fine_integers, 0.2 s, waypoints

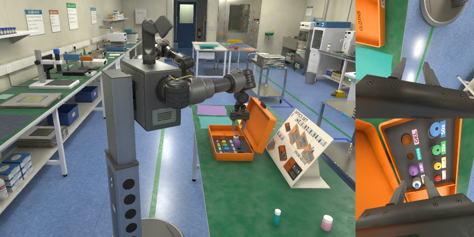R 597 -48 132, 1 0 -100, -88 47 -1, 46. L 430 301 202, 0 0 -100, -88 47 0, 44. Base. Camera -437 -1211 784, 44 82 -36, 89 -47 1
59680,-4848,13162,-16160,26875,-91,4610,43024,30064,20244,-16155,26905,-58,4442,0,0,0

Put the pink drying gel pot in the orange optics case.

57142,-9475,13228,-16169,26891,37,4910,43041,29962,20286,-16148,26896,-40,4442,0,0,-1
